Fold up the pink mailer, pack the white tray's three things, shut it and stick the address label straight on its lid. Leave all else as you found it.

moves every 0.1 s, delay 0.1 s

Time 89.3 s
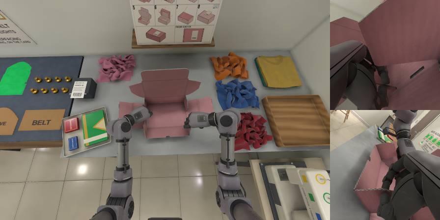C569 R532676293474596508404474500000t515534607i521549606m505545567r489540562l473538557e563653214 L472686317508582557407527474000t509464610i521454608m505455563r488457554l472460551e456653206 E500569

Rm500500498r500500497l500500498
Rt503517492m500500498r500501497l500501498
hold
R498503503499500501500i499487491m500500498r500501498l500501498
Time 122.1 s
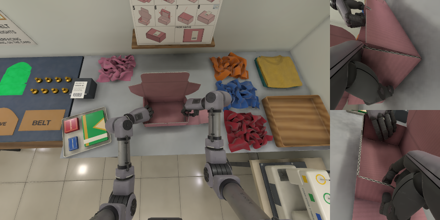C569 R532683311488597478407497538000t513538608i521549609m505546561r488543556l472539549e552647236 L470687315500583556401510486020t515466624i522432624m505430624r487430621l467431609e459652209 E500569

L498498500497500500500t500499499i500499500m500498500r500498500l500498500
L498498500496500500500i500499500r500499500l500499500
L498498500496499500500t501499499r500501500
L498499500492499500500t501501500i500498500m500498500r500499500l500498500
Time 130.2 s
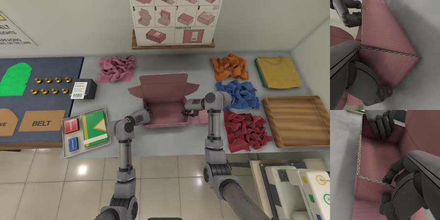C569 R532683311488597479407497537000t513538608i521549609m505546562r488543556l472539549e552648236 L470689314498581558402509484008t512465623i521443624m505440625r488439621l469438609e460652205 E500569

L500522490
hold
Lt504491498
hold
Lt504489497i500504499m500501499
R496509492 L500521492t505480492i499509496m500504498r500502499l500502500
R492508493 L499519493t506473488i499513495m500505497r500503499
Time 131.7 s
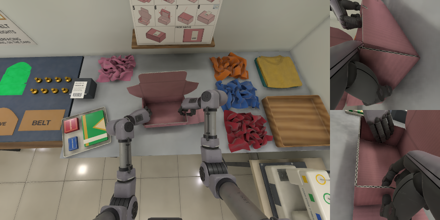C569 R528682312488597477407497537000t511535609i521550610m505546562r488543556l472539548e548647238 L469688314497582558402508484006t512464623i521444625m505442624r488440621l469439609e460652206 E500569

R498492500t502498499i500504500 L498505500
R499479501t503494500i501510500m500498505r500498504l500499505
R502471503t503489500i501513500m500497509r500497506l500499507
R507471504t502489501i501513500m500499506r500497507l500499506
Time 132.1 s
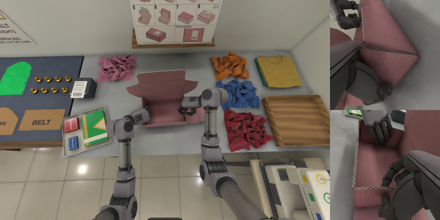C569 R528676312487596475407497537005t514531608i522557610m505545565r488542558l473538551e548646240 L469688314498581558402508484005t513463623i521444625m505442624r488440621l469439609e459652206 E500569

R514477506504495501500t501490500i501511500m500500506r500499505l500499505 Lt505474488i499514494l500502500
R520483507510490503500t500490501i501511500m500500504r500500504l500500504
R525488508512487503500t500494500
R528491509513487503500t500498500l500500502
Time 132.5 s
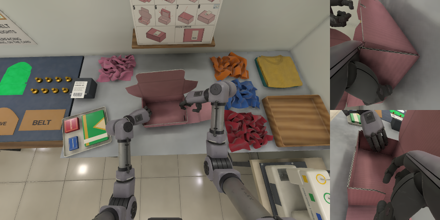C569 R534667315487598483404492528025t515518609i523572610m505544573r489540565l473537558e557644244 L469688314498581559402509485005t513463623i521444625m505442624r488440621l469440610e459652206 E500569

R530492509513487503500t500501500m500500501l500500501 Ll500503499
R530492508513487503500t500502500
R531492508513487503500
R532494507513488503500
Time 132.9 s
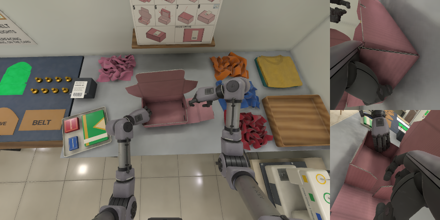C569 R547663320485599500401485506026t515518609i523574610m505544574r489540566l473537559e572641246 L469688314498581559402509485005t513463623i521444625m505442624r488440621l469440609e459652206 E500569

R535497504507492503500 L500506500l500501500
R537499501500496502500
R540501500496498502500
R541502498495498501500
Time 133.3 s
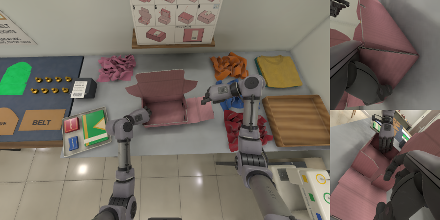C569 R562662322481598505402481494026t515518609i523574610m505544574r489540566l473537559e586636247 L469688314498581559402509485005t513463623i521444625m505442624r488440621l469440609e459652206 E500569

R541502497496498501500
R540502497496499501500
R527502498
hold
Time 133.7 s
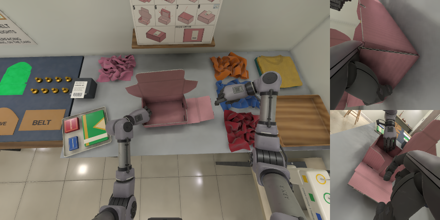C569 R579662321479598499402479494026t515518609i523574610m505544574r489540566l473537559e595630249 L469688314498581559402509485005t513463623i521444625m505442624r488440621l469440610e459652206 E500569

hold
hold
hold
hold
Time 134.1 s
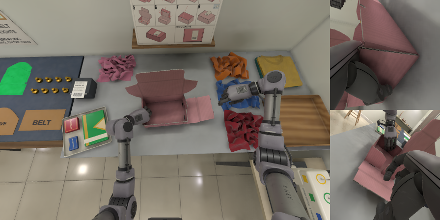C569 R579662320479598499402479493026t515518609i523574610m505544574r489540566l473537559e595630249 L469688314498581559402509485005t513463623i521444625m505442624r488440621l469440610e459652206 E500569

hold
R500501500
R500501500 Lt504474488l500502499
hold
hold
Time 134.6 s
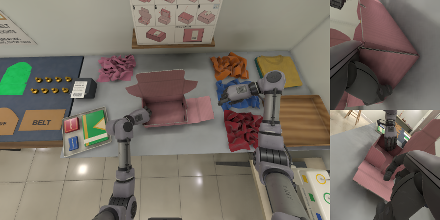C569 R579663321479598499402479493026t515518609i523574610m505544574r489540566l473537559e595630249 L469688314498581559402509485005t513463623i521444625m505442624r488440621l469440609e459652206 E500569

Ri500501501 Lt504474488l500501500
Rt500496506i500506508m500500509r500499504l500500501
Rt500487514i501518515m500508530r500500523l501498513
Rt500475514i502523513m500536546r499524549l499508537
Rt500475507i502523505m500558539r496552551l493539547
Rt500483501m500552520r495564531l488559532
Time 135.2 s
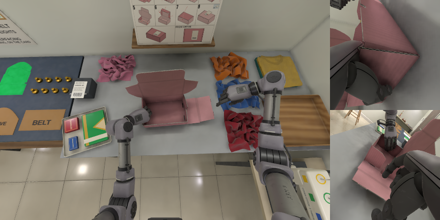C569 R579663321479598499402479493065t515500624i525597625m505563615r489548604l473538586e595630249 L469688314498581559402509485005t513463623i521444625m505442624r488440621l469439609e459652206 E500569

Rm500527504r497539508l489554507
Rm500511500r498517498l494529494
Rr499508498l497512495
R494501499500499499500t500504501i500497501m500497500r500502499l500499500
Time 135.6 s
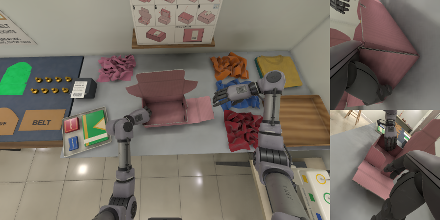C569 R579663321479598499402479493096t515488623i526606624m505604626r484601622l461599605e595630249 L469688314498581559402509485005t513463623i521444625m505442624r488440621l469439609e459652206 E500569

R480503499500499497500i500495501m500496499r500496500l500499501
R467504499500500496500t500505501m500496500r500495500
R462504498500500495500t500504500i500495500m500497500r500497500
R462504498501500495500t500507501i500498500m500499500l500498501
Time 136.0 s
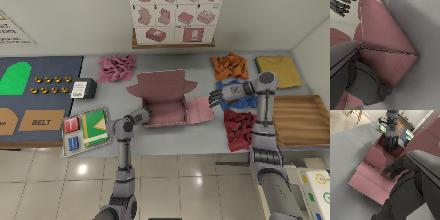C569 R570664320484599499402484493093t515493624i525601625m505601625r485599622l461599605e586635249 L469688314498581559402509485005t513463623i521444625m505442624r488440621l469439609e459652206 E500569

R463505498501500495500t500501500l500501499
R467508498501500496500t500502500i500497500m500497500r500497500l500499501
R475515499500500496500t500504500i500495500m500495500r500496500l500498501
R484522499499499496500i500495500m500495500r500496500l501495503
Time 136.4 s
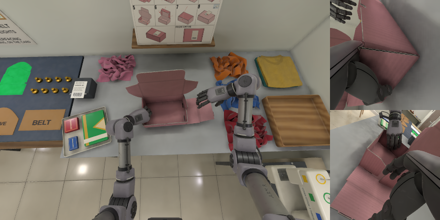C569 R555667320490600500401490493085t515497625i525597625m505598625r485597622l461598605e573640248 L469688314498581559402509485005t513463623i521444625m505442624r488440621l469439609e459652206 E500569

R488525498500499497500t500501500i500499500m500499500r500496500l501494503
R488520498501500498500t500509501i500495501m500497500r501494500l502493503
R488511498t500501500i500498500r500499500l500499500
R488503500t500504500i499495500m500494500r500497500l500498501
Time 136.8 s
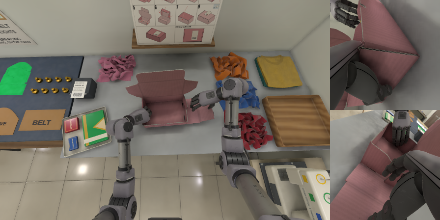C569 R550676319494600500400494492074t515503625i525592626m505594625r485591622l463591608e565642247 L469688314498581559402509485005t512463623i521444625m505442624r488440621l469439609e459652206 E500569

R487500499t500504499i499493499m500492500r500495500l501496501
R487500498t500508500i499491500m500494500r501493500l501496501
R487501498t500503500i500496500m500495500l501495500
R488501499t500503500i500497500m500495500r500495500l501496500
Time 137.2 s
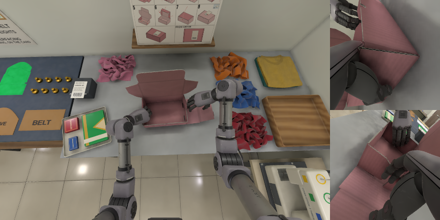C569 R545676319495600500400495492061t515509625i524583625m505586625r486586622l464586610e560643246 L469688314498581559402509485005t513463623i521444625m505442624r488440621l469439609e459652206 E500569

R487500499t500506500i500496500m500498500
R487500499t501519498i499490499m500496499
R487501498t502528495i499485498m500492499
R492499498499500502500t501520496m500491499r500497500l501497500
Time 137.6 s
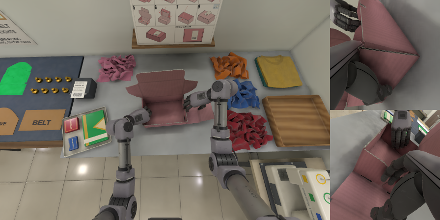C569 R539676319494600500400494492043t516521624i523576625m505582625r486582622l464583610e555643246 L469688314498581559402509485005t513463623i521444625m505442624r488440621l469439609e459652206 E500569

R505492499499500506500t499489501i501506501m500499501
R518486500499500509500t498486503i500505502m500501501l500499500 Lt503474489l500502500
R525481500500500508500m500498501r500496500l501497500
R525480500500500506500r501494500l501494500
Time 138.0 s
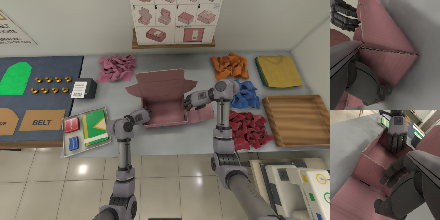C569 R542672318486599499401486492040t515521624i523575626m505578625r486579622l465580610e565642246 L469688314498581559402509485005t512463623i521444625m505442624r488440621l469439610e459652206 E500569

R525482500499500505500
R529486500499500504500t500502500i500496500m500498500r500499500l500501500 Ll500503499
R534491501t500504500i499494500m500496500r500497500l500499500
R536497502500500501500i499494500m500495500r500494500l501496500
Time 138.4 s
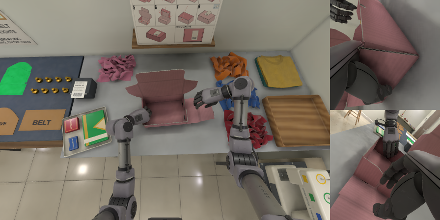C569 R553665318480598498402480492036t515521624i523572626m505573625r487574622l466576610e579639247 L469688314498581559402509485005t512463623i521444625m505442624r488440621l469440609e459652206 E500569

R538501503t500504500m500495500l501493500 Lt504474488l499502500
R540503503t501500500m500499500r500495500l501496500
R541503503t501508498i500495498m500498499l501496500
R534502502t500501500i500500499m500499500l500498500
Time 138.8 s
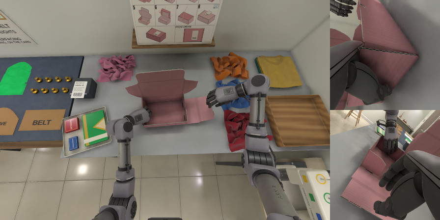C569 R570665320479598498403479492028t515525624i522567626m505569625r487568622l467570610e591633248 L469688314498581559402509485005t512463623i521444625m505442624r488440621l469440610e459652206 E500569

R518501500t500502500i500499500l500498500 Ll499503499
Rt500506499i500497500m500497500
R500501499t501514496i499492498m500495498
Rt499498501i500502500m500500499 Ll499501500
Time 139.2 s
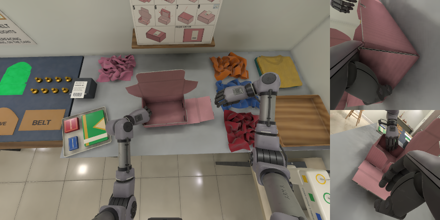C569 R577665320479598498403479492019t516531623i522563625m505566625r487567622l467568610e593631249 L469688314498581559402509485005t512463623i521444625m505442624r488440621l469440609e459652206 E500569

R501507500t499495502i500503501m500500501r500498500l500498500
R503523500500500501500t499495502i500502501m500501501 Ll499501500
R503533499500500502500t500498501i500501501m500501501 Ll499502499
R501530499m500499500 Ll499502499
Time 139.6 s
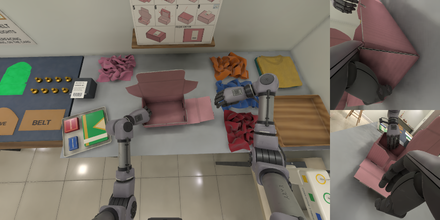C569 R577672320478597498403478492020t515530624i522564625m505565625r488565622l468567610e592632249 L469688314498581559402509485005t512463623i521444625m505442624r488440621l469439609e459652206 E500569

R499524499500500501500i500501500 Ll499502500
R499522500m500499500 Ll499500500
R498518499500500501500t500499500i500501500m500501500r500501500 Ll499501500
R494509499500500502500 Ll499502500
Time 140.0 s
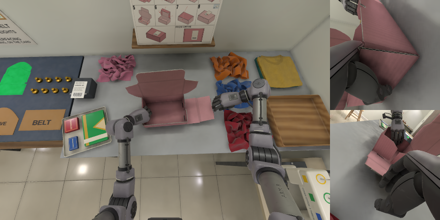C569 R577682320476597498403476493021t515528625i522565625m505564625r488565622l468567610e589632251 L469688314498581559402509484005t512463623i521444625m505442624r488440621l469439609e459652206 E500569

R491499499t500498500i500502500m500503500r500502500l500502500 Ll499502500
R489489499t500497500i500503500m500506501r500503500l499503500 Ll499502500
R487484498500500501500t500499499m500506501r500502500l500502500 Ll499503499
R486483498500500502500t500497500i501508501m500510502r500503500l499503500 Li499513494l499503499
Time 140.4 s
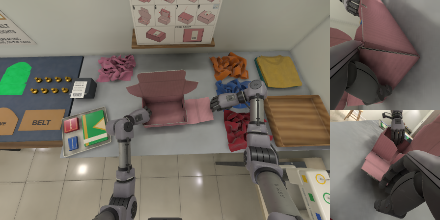C569 R574681320475597498404475493023t515526625i522564625m505564624r487568622l467569610e588634249 L469688314497581558402508484005t512464623i521445624m505442624r488440621l469439610e459652206 E500569

R484483498500500503500t500499500i501506501r500501500l500501500 Ll499502499
R481482498499500504500t500496500i501510501m500512502r500504500l499504500 Ll499501500
R477482497499500505500t500498500m500510502r500502500l500501500 Li499512495l499501500
R473482497499500505500t500495500i501511500m500512501r500505500l499504500 Ll499501500
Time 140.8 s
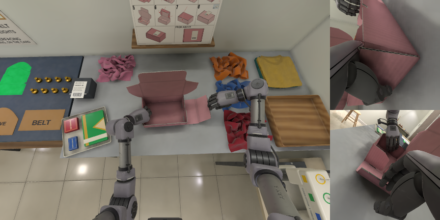C569 R567672319471596498405471493032t515524624i523570625m505570625r487571622l467571610e588635247 L469688314497581558402508484005t512464623i521445624m505442624r488440621l469439609e460652206 E500569

R470483497499500505500t500498500i501506500m500508501r500501500l500501500 Ll499502500
R466485497499500505500t500495500i501507500m500509501r500504500l499504500 Ll499502500
R464488496499500505500t500497500i500503500 Ll499502500
R463491496t500494500m500508500r499506500l499506500 Ll499502499
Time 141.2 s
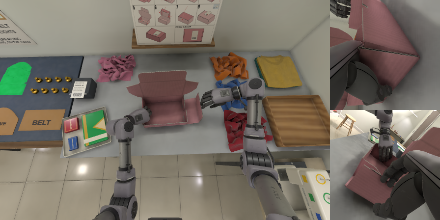C569 R555665318464593497407464493045t515519624i523579625m505580626r487574622l466575610e583638246 L469688314497581558402508484005t512464623i521445624m505442624r488440621l469439610e460652206 E500569

R462494497500500500500t500495500m500507500r499506500l499506500 Ll499503499
R463499497500500498500 Ll499502500
R464503496500500496500t500499500i500499500m500501500r500501500l500501500 Ll498501500
R467507496500500493500m500498500 Ll499501500
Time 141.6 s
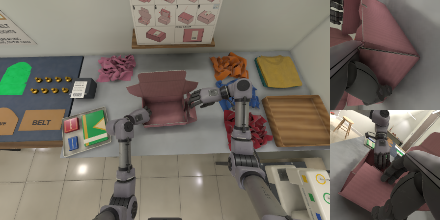C569 R539664317465593497407464493054t515514624i523580625m505586625r486580622l465581610e570642245 L469688314497581558402508484005t512463623i521445624m505442624r488440621l469439609e460652206 E500569

R470510497501500492500m500497500 Ll499502500
R476514498501500494500m500497500 Ll499502500
R482517498500500495500m500499500r500499500 Ll499502500
R487517498500500492500l500499500 Ll499503499
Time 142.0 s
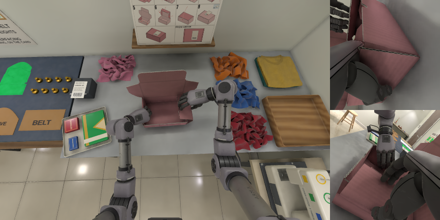C569 R528668317474596499404474493051t515515624i523579625m505583625r486580622l465580610e556644245 L469688314497581558402508484005t512464623i521445624m505442624r488440621l469439610e460652206 E500569

R487523497500499491500t500508500i500496500m500499500r500498500l500498500 Ll499503499
R489529496500499493500t500518498i499491499m500496499 Li499511495l499502500
R492533494499499495500t500530495i499486498m500493499r500496500l501496500 Ll498501500
R492536492499499498500t500538493i499487497m500493499 Lt506472487l500501500
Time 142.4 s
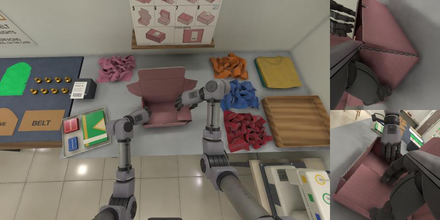C569 R527670318490600501401490493054t517507624i523573625m505580625r486578622l465578610e546643245 L469689314497581559402508484004t512465624i521447624m505444623r488442621l469440609e459652206 E500569

R497501497500500500500 L497501497500500500500l500502500
R498501497500500501500
Rt502527493i500497500 Lt506473488i499512494m500504498l500503499
Rt501510497i500494499m500492499r500498500l500498500 Lt506474489r500503499l501504499
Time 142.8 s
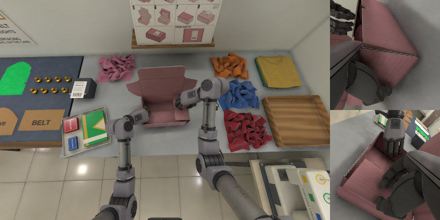C569 R527670317495600501400495494009t517544618i522562622m505574624r487575622l466575610e544643245 L468688314496582557402507483004t512463623i521445624m505443623r488441621l469439610e460652207 E500569

Rm500491499r500497500l501497500
Rt498477508i501510504m500497502r500496500l501496500 Li499512495l500502499
Rt498474507i501517504m500504502r500499500l500499500
Rt498477506i502517504m500506502
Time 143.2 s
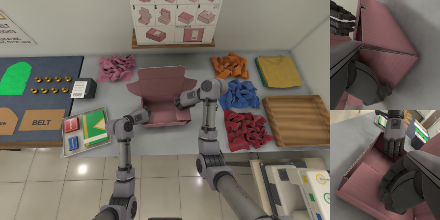C569 R527670317493600501400493494012t517539621i522564624m505568625r487572622l467572610e545643245 L468688314496581558402507484004t512463623i521446624m505443623r488441621l469440609e459652206 E500569

Rt498484502i500505500m500503500
R501503499t498486502 Ll500501500
Rt498485502l500501500
R503504499500500501500t498483501i500505500m500504500r500504500l499504500
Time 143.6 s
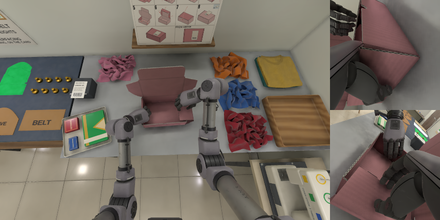C569 R527670317493600501400493494033t516524624i523572625m505572625r487572622l467573610e545643245 L468688314496581558402507484004t512463623i521446624m505443623r488441621l469439609e459652206 E500569

R504505499500500502500t499481500i501510500m500508500r499508500l498507500
R505505499t499478499i501515500m500510500r499510500l498510500
R505506498499500501500t500477498i502518500m500511500r499511500l498509500
R504505498t500479497i501511500m500515500r499511500l498508500
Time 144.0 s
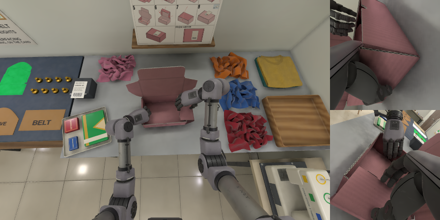C569 R528670318491600501401491494062t514505624i524584625m505579624r486581622l465582610e547643245 L468688314496581558402507483004t512463623i521446624m505443623r488441621l469439609e459652206 E500569

R504504499t501494500m500516501r499509500l499505499
R503504499499499501500t501505502m500515501l499505499
R503503499t501510502
R504500500t500510501m500498500
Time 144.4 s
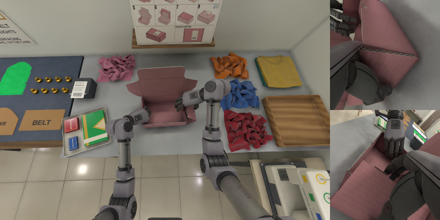C569 R529671317490599500401490493086t515494623i525592625m505597625r485592622l463587610e549643246 L468688314496581558402507484004t512463623i521446624m505443623r488441621l469439609e459652206 E500569

R503501500t500509501m500495500
R503502500499499501500t500508501m500494500
R502502500t500507501m500497500
R502502500
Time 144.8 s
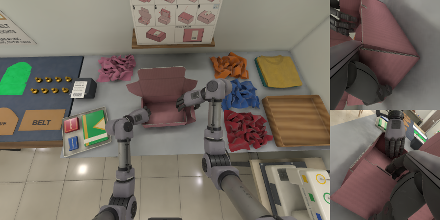C569 R531671317490599499401490492077t515500624i525592625m505593625r485592622l463589609e551643246 L468688314496581558402507484004t512463623i521446624m505443623r488441621l469439609e459652206 E500569

R502503499500500503500t500506500
R502505499500500508500
R501506499499500511500
R500507499498500513500t500507501
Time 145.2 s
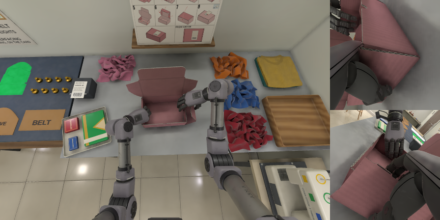C569 R532672317483599499402483492076t515500624i525592625m505592625r485592622l463590609e556643246 L468688314496581558402507484004t512463623i521446624m505443623r488441621l469439609e459652206 E500569

R498508498499500514500 Li499512494l501502500
R496510498499500515500 Lt505474488l501502500
R493510497499500514500t500506501i500496500m500497500r500499500l500498501 Ll501502500
R489507497499500509500t500505501i499494500m500495500r500496500l501496501 Ll501502499
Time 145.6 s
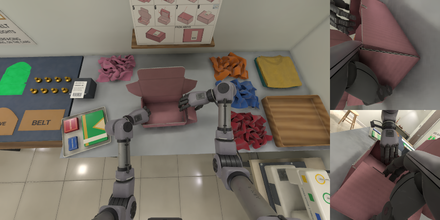C569 R532673318468595497406468493082t515494624i525592625m505592625r485592622l463590609e563643245 L468688314496581558402507484004t512464623i521446624m505443623r488441621l469440609e458652206 E500569

R485504497499500504500t500504501i499493500m500495500l501496500 Li499511495l501503499
R483503496500500501500i500498500m500499500r500496500 Ll501502500
R482502496500500501500t501518503i500496500m500499500r500496500 Ll501501500
R482503496499499501500t501532503i499491500m500496499 Ll501501500
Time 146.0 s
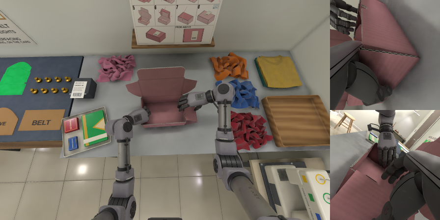C569 R529673317467595498406467493086t514486622i524585625m505587625r486587622l464585609e560644244 L468688314497581558402507484004t512464623i521447623m505444623r488442621l469440609e458652206 E500569

R482503496499499502500t502544502i499485499m500493499 Ll501503499
R483503496499500502500t502545501i499487499m500493499 Ll501502499
R482505495500500501500t502540501i500493499r500497500l501497500 Ll501502500
R486509495500499496500t503538498i500495499m500495500 Lt506471488i499509496m500502499l501501500
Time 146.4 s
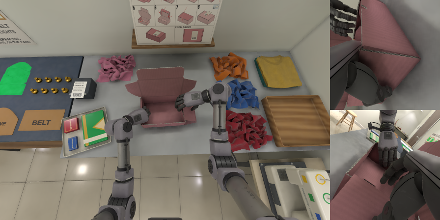C569 R525672317472596498404472493064t513497624i523571624m505580624r486585622l464585609e554644244 L467688314496581558402507484004t512465623i521447623m505444623r488442621l469441609e458652206 E500569

R488513495500499493500t503533499i500498500r501494500l501495500 Lt506472488l501501500
R491515496500499493500t504538497i500496499m500496500l501496500 Lt506471488l501502500
R492518496500499494500t504533498i500499500r501493499l501494500
R494521496499499496500t504538496i500496499m500497499
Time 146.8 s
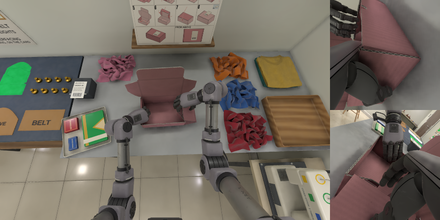C569 R525674317487599500401487493056t513500624i522567623m505576624r486579622l465579609e545644244 L467688314496581558402507484004t512465624i521447623m505444623r488442620l469441610e458652206 E500569

R494524495499499499500t504535497m500497500r500495500l501495500 Ll501503499
R495523495499499501500t504541495i500495499m500495500r500497500
R493521495498499502500t504541494i500496499 Lr500501500l501503499
R500508499t502521493i500494499m500491499 L501501499t506473488i499511495
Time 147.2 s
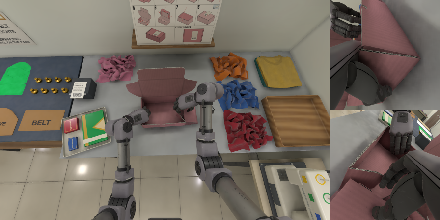C569 R525681316494600499400494492018t516533622i522562622m505571624r487573622l466574609e543644243 L468688314497581558402507484004t512464623i521446624m505443623r488441621l469440610e459652206 E500569

Rt500502500i500500501m500495500 Lm500504498r500503499l501504499
Rt499490504i501506502m500500501
R501500499500500500500t498481507i501511503m500505502
Rt498484505m500505501
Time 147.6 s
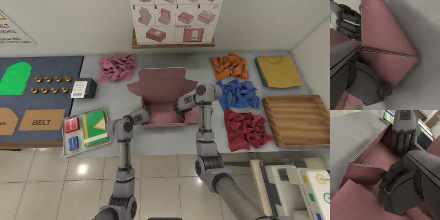C569 R525681316493600499401493492011t517539620i522563623m505567624r487573621l466573609e544644243 L468688314497581558402507484004t512464623i521446624m505443623r488441621l469440610e459652206 E500569

hold
R500501500
hold
Ri500501500
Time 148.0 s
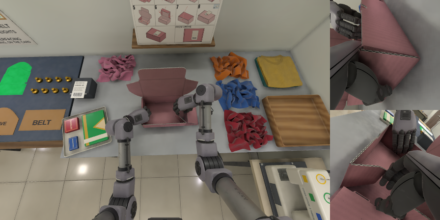C569 R525681316494600499401494492025t516530623i522569625m505571625r487573621l466573609e543644243 L468688314497581558402507484004t512464623i521446624m505443623r488441621l469440610e459652206 E500569

Rt499495500
R501497500t499494501i500502500
R502485501m500501500
R503476502501500501500l500499500
